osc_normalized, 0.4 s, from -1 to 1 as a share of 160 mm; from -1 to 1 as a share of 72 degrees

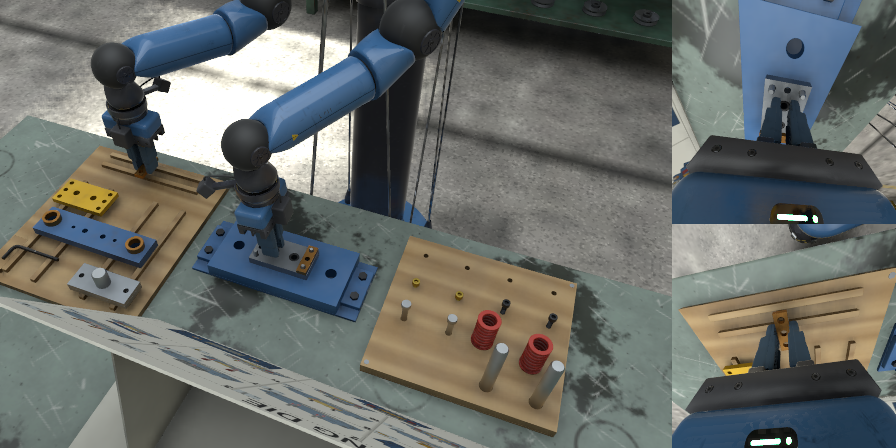R 356 -409 35, 0 0 -100, 13 99 0, 17. L 500 -105 39, 1 10 -99, -99 13 0, 13. Base. Camera 1111 138 842, -64 -14 -75, -22 98 1

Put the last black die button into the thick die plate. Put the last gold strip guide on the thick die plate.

[0.247, 0.484, 0.057, 0.000, 0.000, 0.000, 1.00, 0.004, 0.062, 0.128, -0.006, -0.002, -0.014, 0.37, 0.000, 0.000, 0.000]
